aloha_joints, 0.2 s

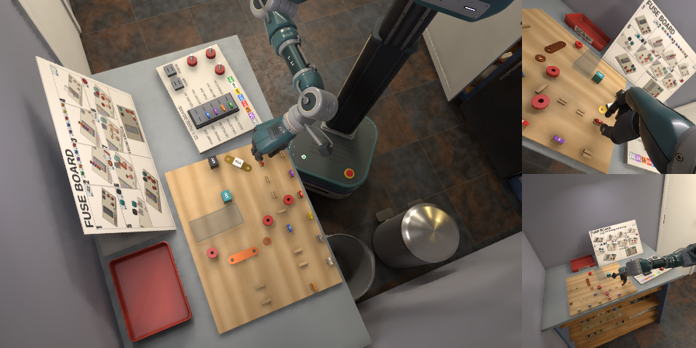R joints 7 38 -30 115 -4 -95 83, 457 -254 64, 4 -4 -100, 66 -75 6, 5, tips 15 32 124, 16 62 125, 6 43 74, -10 41 66, -21 39 59. Torso joints 872. Base. Camera 839 -220 1045, -32 -3 -95, -33 94 8
[0.126, 0.662, -0.531, 2.006, -0.069, -1.654, 1.442, 0.06, 0.015, 0.032, 0.124, 0.016, 0.062, 0.125, 0.006, 0.043, 0.074, -0.010, 0.041, 0.066, -0.021, 0.039, 0.059, 0.872, 0.000, 0.000, 0.000]

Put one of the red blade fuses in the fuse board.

[0.111, 0.651, -0.540, 1.971, -0.090, -1.612, 1.457, 0.06, 0.015, 0.032, 0.124, 0.016, 0.062, 0.125, 0.006, 0.044, 0.074, -0.010, 0.040, 0.066, -0.021, 0.039, 0.059, 0.872, 0.000, 0.000, 0.000]
